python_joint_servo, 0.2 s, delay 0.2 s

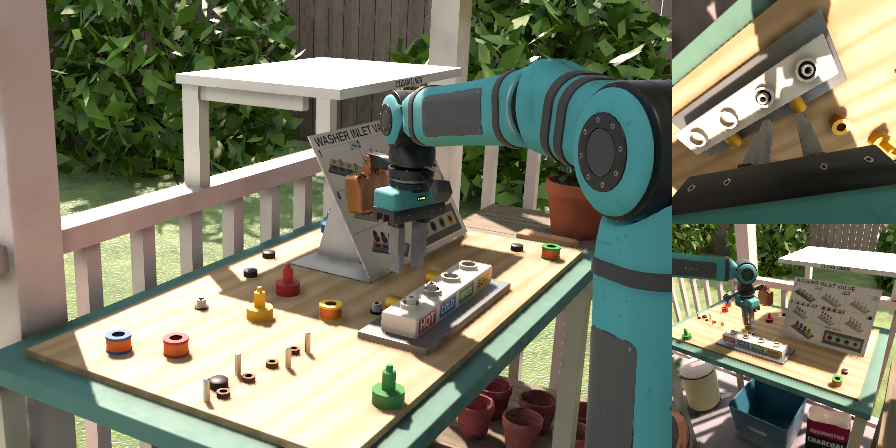R joints 13 -1 101 0 79 -22, 634 -130 102, 0 0 -100, -17 99 0, 33. Base. Camera -384 609 517, 83 -49 -27, -51 -86 2
arm.servo_j([0.222, -0.011, 1.769, -0.003, 1.385, -0.388])
arm.gripper.move(0.033)
base.move(0.000, 0.000, 0.000)

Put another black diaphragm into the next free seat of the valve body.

arm.servo_j([0.162, 0.038, 1.781, 0.003, 1.323, -0.507])
